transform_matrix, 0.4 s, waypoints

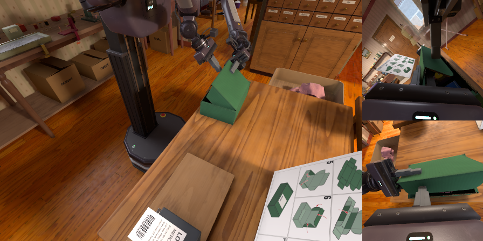R 413 36 906, 62 16 -77, 4 -98 -17, 0. L 465 50 898, 6 -100 -7, -66 1 -75, 11. Base. Camera 655 -658 1324, -38 58 -72, 86 51 -4
right matrix: 0.787 0.044 0.616 0.413 -0.072 -0.984 0.163 0.036 0.613 -0.172 -0.771 0.906; gripper: 0.000
left matrix: -0.745 -0.664 0.058 0.465 -0.087 0.011 -0.996 0.050 0.661 -0.748 -0.066 0.898; gripper: 0.011
base: 0.000 0.000 0.000

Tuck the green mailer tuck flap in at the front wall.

right matrix: 0.793 0.042 0.608 0.418 -0.071 -0.984 0.161 0.035 0.605 -0.171 -0.778 0.877
left matrix: -0.853 -0.519 0.061 0.453 -0.077 0.010 -0.997 0.049 0.517 -0.855 -0.048 0.884; gripper: 0.000
